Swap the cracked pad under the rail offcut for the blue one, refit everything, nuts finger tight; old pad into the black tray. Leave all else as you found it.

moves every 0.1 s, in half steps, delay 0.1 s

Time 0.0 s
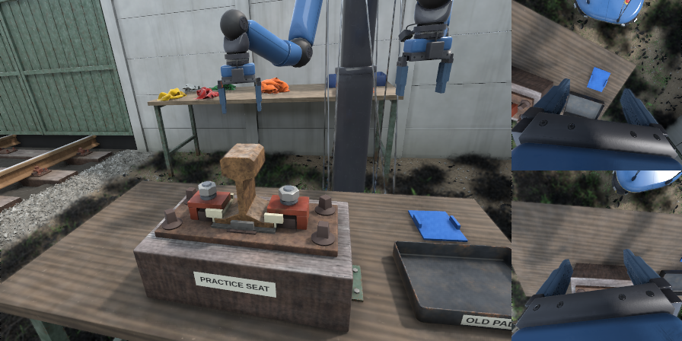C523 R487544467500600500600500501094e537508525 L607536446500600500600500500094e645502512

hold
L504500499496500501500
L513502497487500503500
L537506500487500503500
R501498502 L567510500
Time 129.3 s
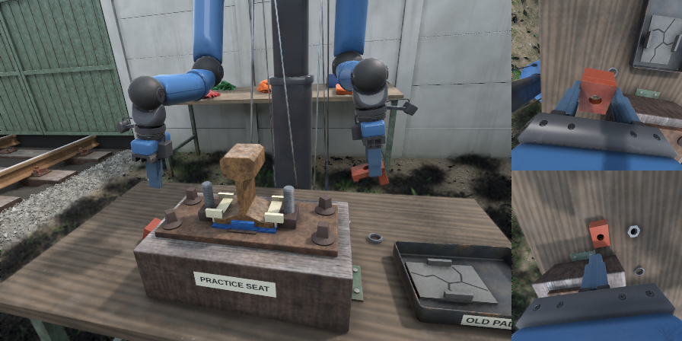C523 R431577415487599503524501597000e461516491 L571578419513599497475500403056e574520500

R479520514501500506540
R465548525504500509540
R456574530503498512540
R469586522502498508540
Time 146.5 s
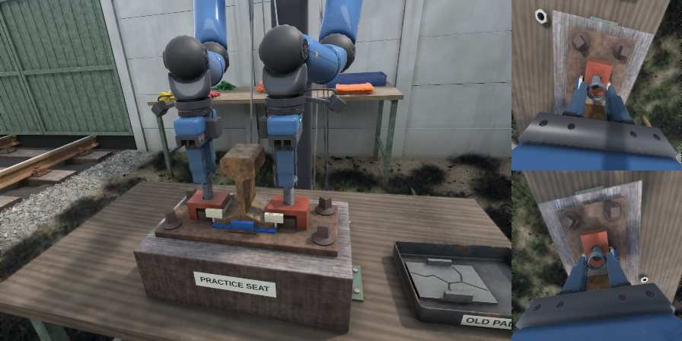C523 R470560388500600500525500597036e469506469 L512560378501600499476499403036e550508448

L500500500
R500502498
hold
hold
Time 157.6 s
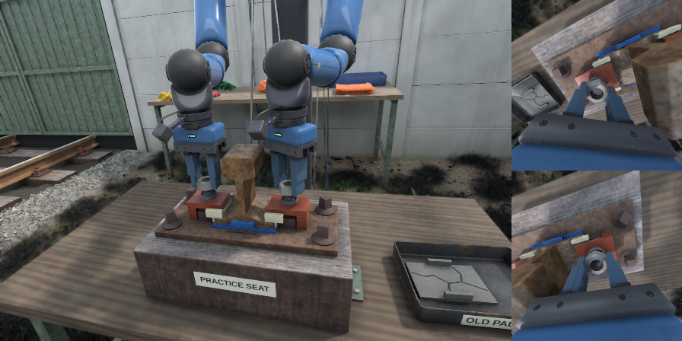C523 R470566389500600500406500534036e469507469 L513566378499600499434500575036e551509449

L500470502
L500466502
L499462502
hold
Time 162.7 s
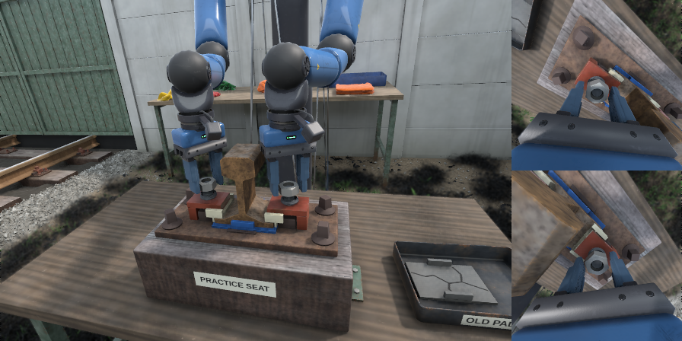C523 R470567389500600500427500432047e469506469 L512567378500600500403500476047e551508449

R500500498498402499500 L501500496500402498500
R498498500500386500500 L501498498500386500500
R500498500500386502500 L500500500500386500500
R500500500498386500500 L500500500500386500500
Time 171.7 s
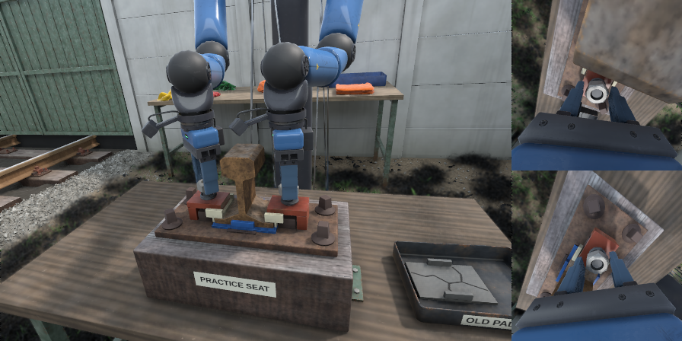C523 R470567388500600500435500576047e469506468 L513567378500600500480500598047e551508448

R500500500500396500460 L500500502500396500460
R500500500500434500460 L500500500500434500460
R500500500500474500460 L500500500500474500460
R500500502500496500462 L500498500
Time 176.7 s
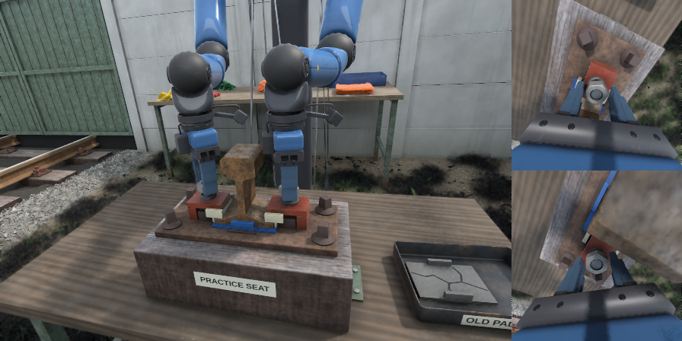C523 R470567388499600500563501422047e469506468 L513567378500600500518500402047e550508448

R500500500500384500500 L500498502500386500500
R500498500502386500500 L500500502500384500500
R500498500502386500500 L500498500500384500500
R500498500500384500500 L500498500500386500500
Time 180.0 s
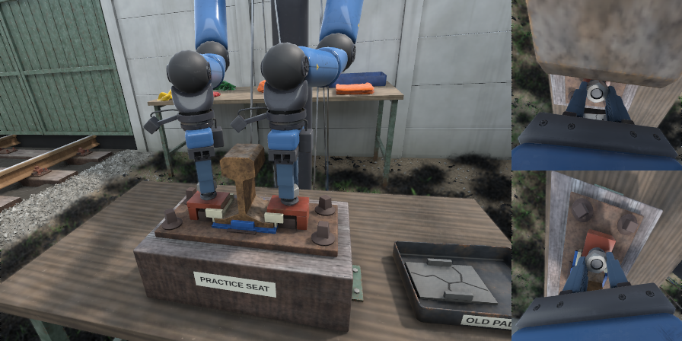C523 R470567389500600500512500599036e469506468 L513567378501600500558500581036e551508448

R500500500500616500500 L500500502502616500500
R500500500500616500500 L500500502502616500500
R500500500500616502500 L500500502502616500500
R500500500500614502500 L500500502502616500500
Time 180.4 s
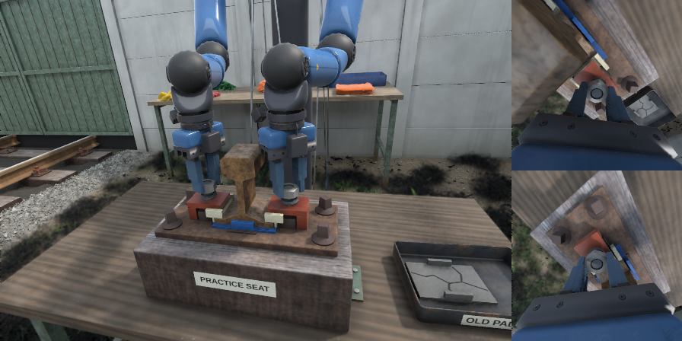C523 R470567388500600501584500555036e469506468 L513567378500600500600500507036e551508448

R500500500500614500500 L500500502502614500500
R500500500498616500500 L500500502502616500500
R500500500499616502500 L500500502502616500500
R500500500500616500500 L500500502501616498500
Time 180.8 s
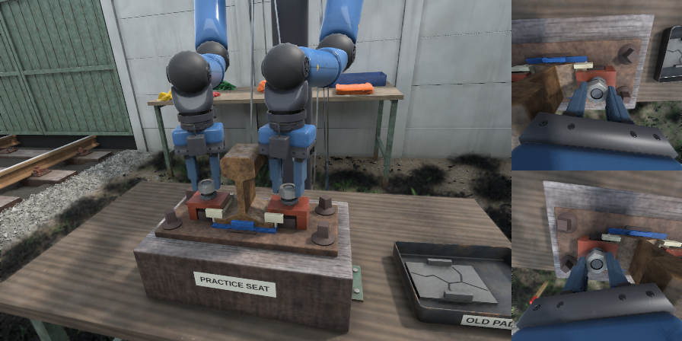C523 R470567388500600501598500482036e469506468 L512567378500600500577500436036e551508448

R500500500500616500500 L502500501501616498500
R500500500500614502500 L502500501501614498500
R500500500500616502500 L502500501501614498500
R500500500500616502500 L502500501501616498500
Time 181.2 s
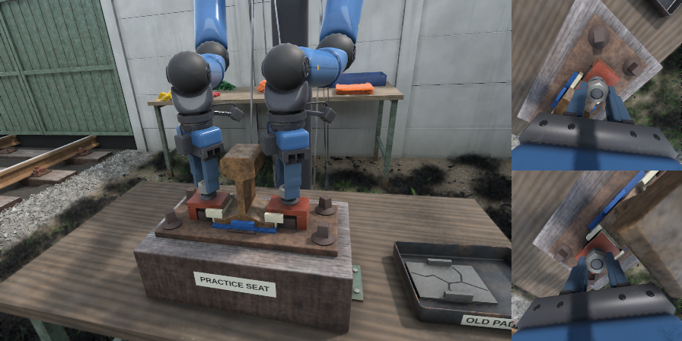C523 R470567388500600500549500413036e469506468 L512567378500600500501500400036e551508448

R500500500500614502500 L502500501501616498500
R500500500500616502500 L502500501501616498500
R500500500500616502500 L502500501500614498500
R500500500500614502500 L502500501500614498500
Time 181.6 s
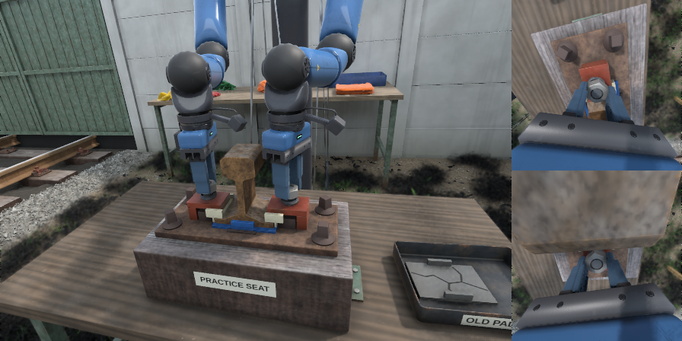C523 R470567389500600500465500406036e469506469 L512567378500600500424500435036e551508448

R500500500500604502511 L502500500500604498511
R500500500500566502500 L502500500500566498500
R500500500500526502500 L502500500500526498500
L500500500
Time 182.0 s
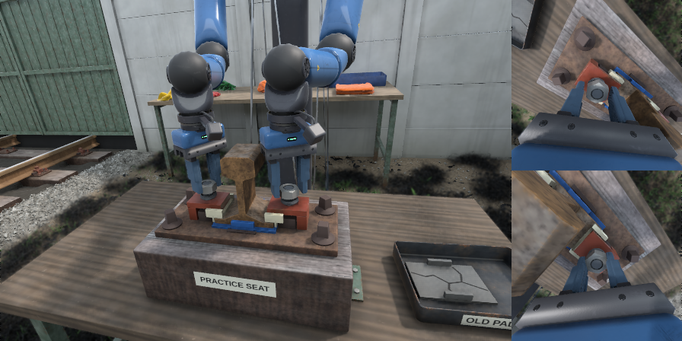C523 R470567388500600500423500436043e469506469 L513567378500600500402500481047e551508448

hold
L500498500500500500500
R500500502
hold
hold
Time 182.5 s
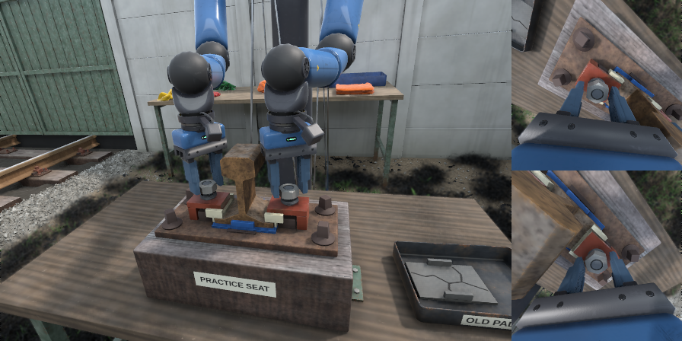C523 R470567388499600500423500436047e469506469 L513567378500600500402501481047e551508448

L500500500
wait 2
R500500500500452498500 L498498500500450500500
R500498500500404498500 L498498500498402500500
R500498500500386500500 L498500500498386500500
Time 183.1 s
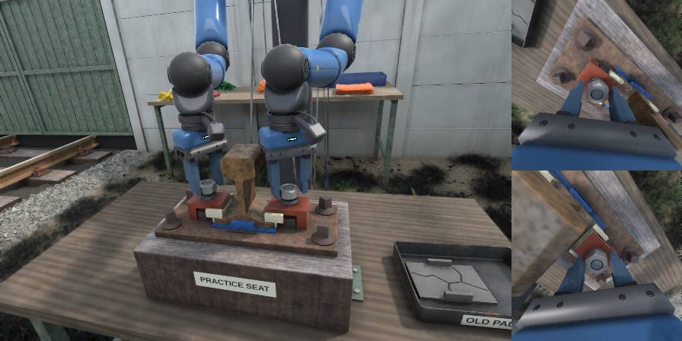C523 R470567388500600500442500419047e469506469 L512567378500600500410500457047e550508448

R500498500500384500500 L500500500500384500500
R500500500500384500500 L500498500500384502500
R500500500500386500500 L500498500500386500500
R500500500500386500500 L500500502500386500500
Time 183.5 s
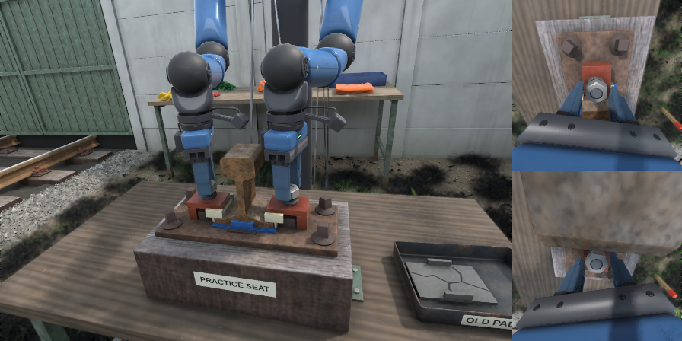C523 R470567388500600500525500403047e469506468 L512567378500600500475500403047e551508448

R500498500500384500500 L500500500500384500500
R500498502500384500500 L500500500500384500500
R500498502500386500500 L500498500500386500500
R500500500500386500500 L500498502500386500500
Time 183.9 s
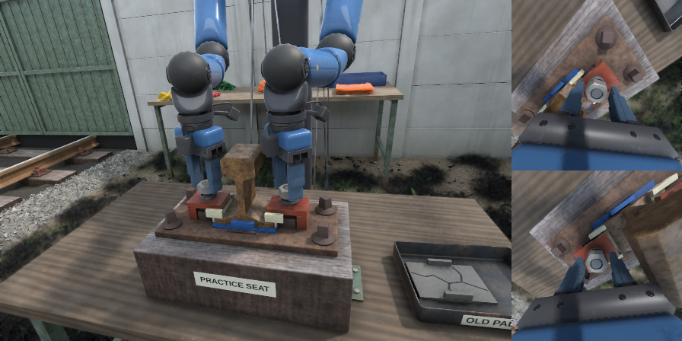C523 R470567388500600500590500456047e469506469 L512567378500600500558500419047e550508448

R500498500500384500500 L500498502500384500500
R500498500500384500500 L500500500500384500500
R500500500500384500500 L500500500500384500500
R500500500500386500500 L500498500500386500500
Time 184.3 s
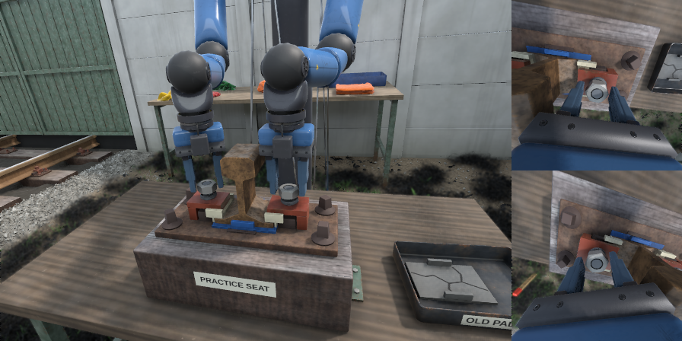C523 R470567388500600500591500541047e469506468 L512567378500600500600500492047e550508448

R500498500500386500500 L500498500500386500500
R500498502500384500500 L500498500500384500500
R500498502500384500500 L500500502500384500500
R500500500500384498500 L500498502498384500500
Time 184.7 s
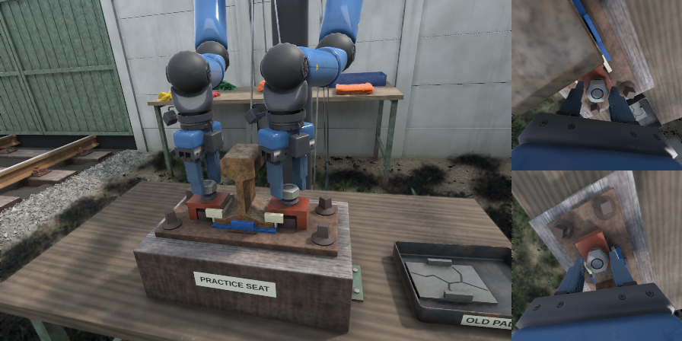C523 R470567388500600501527499596047e469506468 L512567378500600500570499571047e550508448

R500500500498386499500 L500498500498386500500
R500498500498386500500 L500500500500386500500
R500498502500386500500 L500500500500386500500
R500498500500386500500 L500498500500386500500
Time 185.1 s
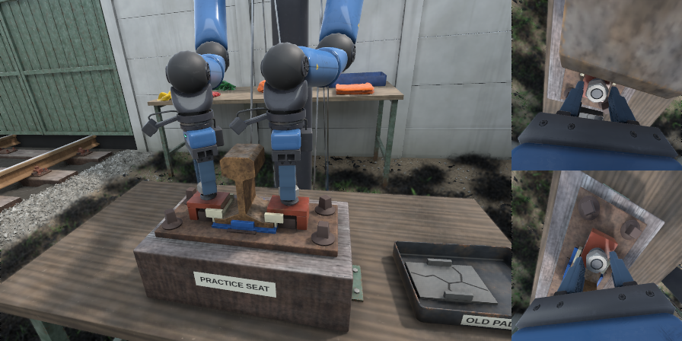C523 R470567388500600500444500583047e469506468 L512567378500600500491500600047e550508448

R500500500500394500460 L500498500500394500460
R500500500500434500460 L500500500500434500460
R500500500500474500460 L500500502500474500460
L500498502500494500460
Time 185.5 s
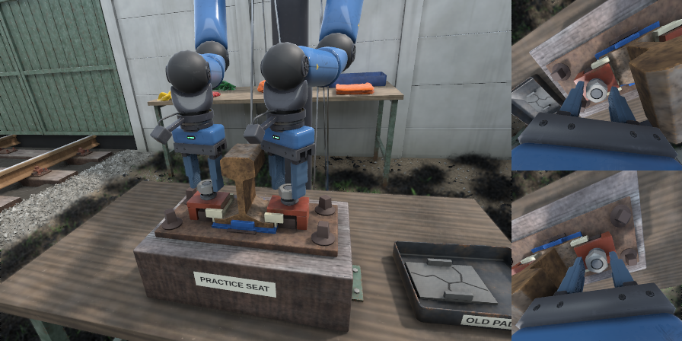C523 R470567388500600501406500535041e469506468 L512567378500600500435500576038e550508448

R500498500498500500464 L500498500498500500490
L500498500500502500490
L500498500500500500490
hold
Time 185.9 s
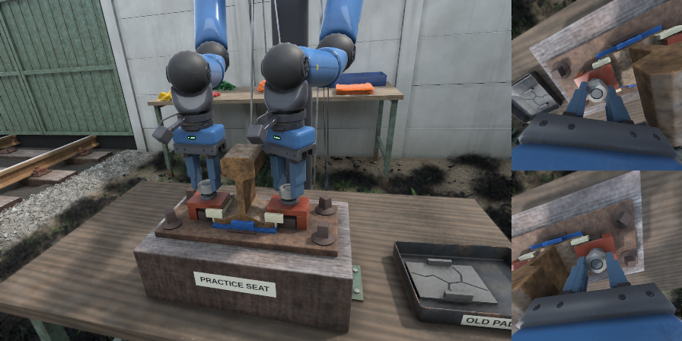C523 R470567388500600500406500534036e469506468 L512567378500600500434500575036e550508448

hold
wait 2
R500498500500548500500 L500498500500548500500
R500498500500598500500 L500498500500598500500
R500500500500614500500 L500498500500614500500
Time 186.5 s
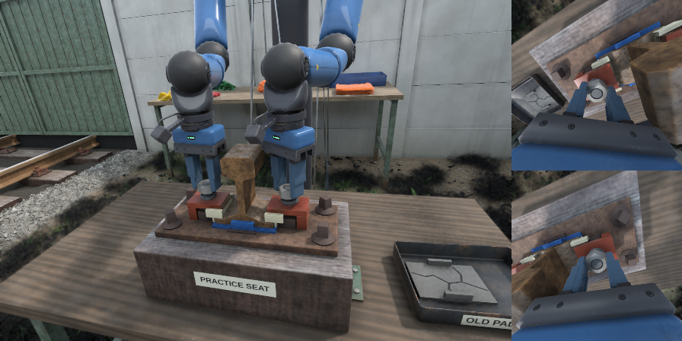C523 R470567388500600500417500556036e469506468 L512567378500600500454500589036e550508448

R500500500500614500500 L500498500500614500500
R500500500500616500500 L500498500500616500500
R500500500500616500500 L500500500500616500500
R500500500500616500500 L500500500500616500500
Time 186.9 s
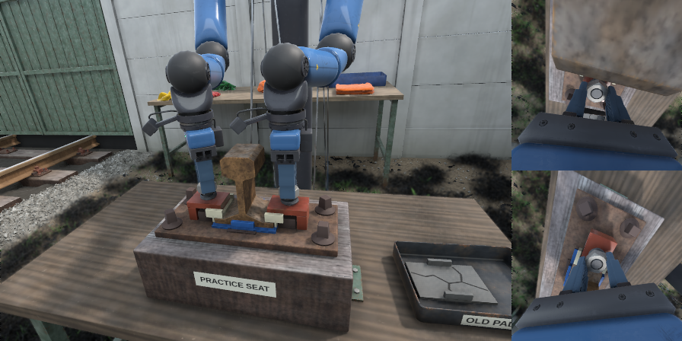C523 R470567388500600500490500599036e469506469 L512567378500600500539500592036e550508448

R500500500500614500500 L500500500500616500500
R500500500502614500500 L500500500500616500500
R500500500502616500500 L500500500500614500500
R500500500502616500500 L500500500500614500500
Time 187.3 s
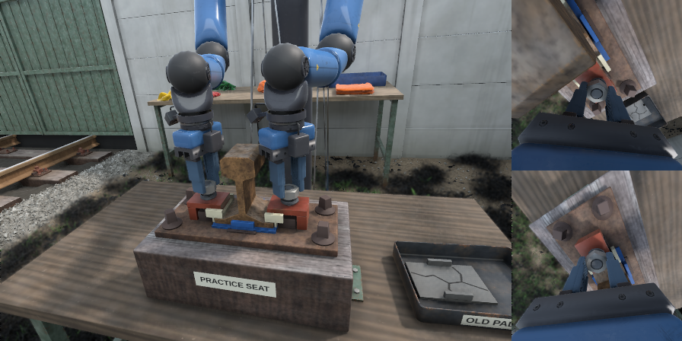C523 R470567389500600500577500564036e469506469 L512567378500600500598500519036e551508448

R500500500502616500500 L500500500500616500500
R500500500502616500500 L500500500500616500500
R500500498502614500500 L500500500500616500500
R500500498502614500500 L500500500500616500500
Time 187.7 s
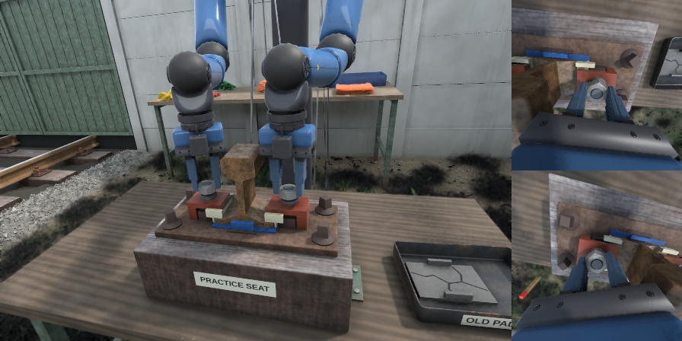C523 R470567389500600500600500493036e469506469 L513567378500600500584500446036e551508448

R500500498502616500500 L500500500500616500500
R500500498500616500500 L500500500500614500500
R500500498500616500500 L498500500500614500500
R500500498500616500500 L498500500500616500500
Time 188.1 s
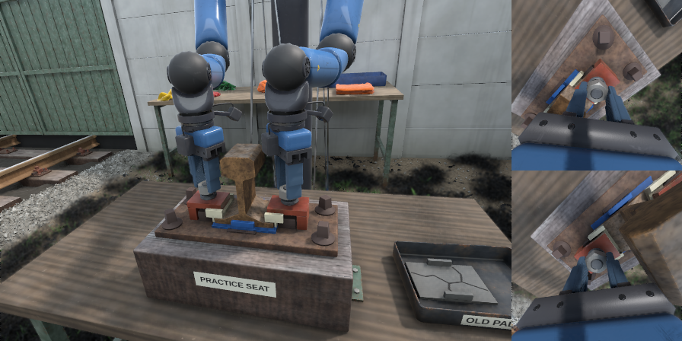C523 R470567389500600500559500419036e469506468 L513567378500600500513500401036e551508448

R500500500500616500500 L498500500500616500500
R498500500500614500500 L498500500500616500500
R498500500500614500500 L498500500500616500500
R498500500500614500500 L500500500500614500500
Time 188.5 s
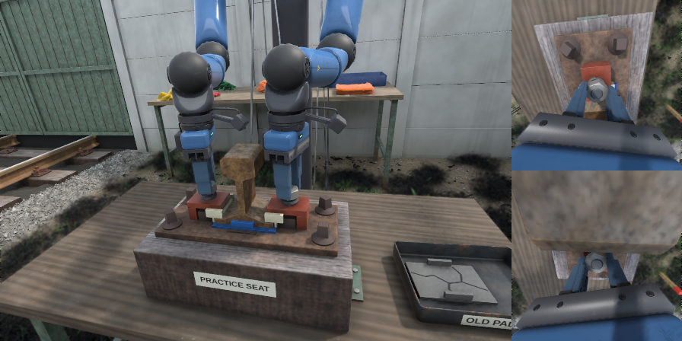C523 R470567388500600500476500403036e469506468 L513567378500600500432500427036e551508448

R500500500500606500511 L500500500500604500511
R500500500500568500500 L500500500500566500500
R498500500500526500500 L500500500500526500500
hold
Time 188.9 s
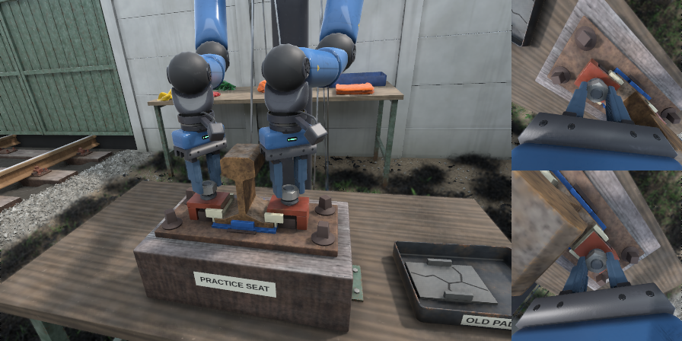C523 R470567388500600500424500436041e469506468 L513567378500600500402500480038e551508448

hold
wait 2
L500498502
hold
hold
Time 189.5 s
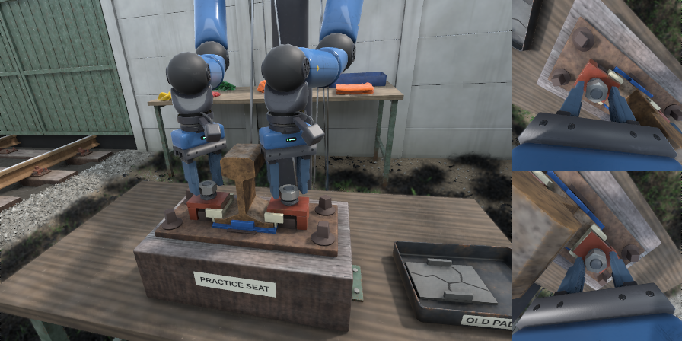C523 R470567388500600500424500436047e469506468 L512567378500600500402500480047e551508448

hold
R502498500500452500500 L500500500498452500500
R502498501500404498500 L500500500498404500500
R502498501500386498500 L500498500500388500500
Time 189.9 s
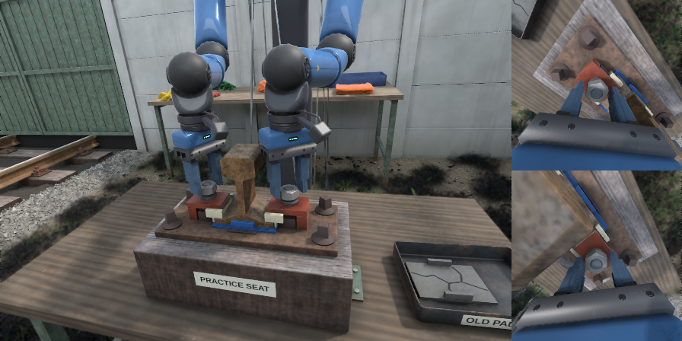C523 R470567388500600500451500413047e469506468 L513567378500600500415499447047e551508448

R500498500500386500500 L500498500500386500500
R500498500498386500500 L500498500500384500500
R500500500498384500500 L500500500500384500500
R500500500500384500500 L500498500500386500500
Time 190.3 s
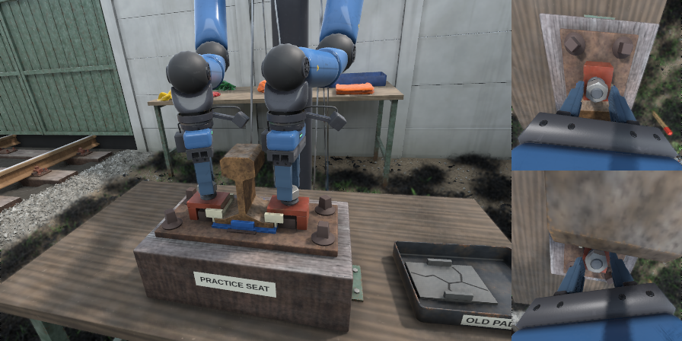C523 R470567389500600500535500406047e469507469 L513567378500600499486499401047e551508448

R500498500500386500500 L500498500500386500500
R500498500500386500500 L500498500500384500500
R500500502500384500500 L500500502500384502500
R500498500498384500500 L500500502500386502500
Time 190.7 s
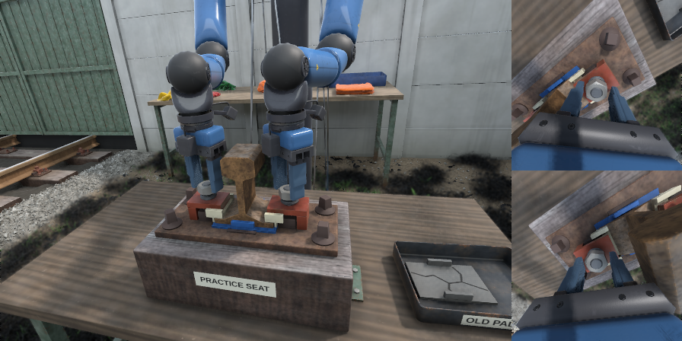C523 R470567388501600500597500477047e469506468 L513567378500600500574500433047e551508448

R500498500498386500500 L500500500500386500500
R500498500500384500500 L500498500500384500500
R500500502500384500500 L500498500500384500500
R500500500500386500500 L500500500500386500500
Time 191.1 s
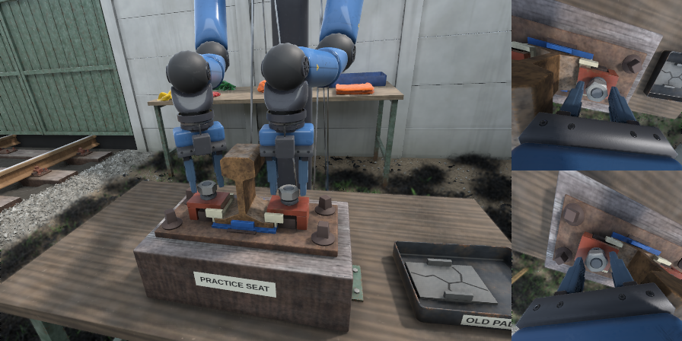C523 R470567388501600500586499551047e469506469 L512567378500600500600500503047e551508448

R500500500500386500500 L500498500500386500500
R500498500498384500500 L500498502500384502500
R500498502498384500500 L500498500499384502500
R500498502500386500500 L500500500500386500500
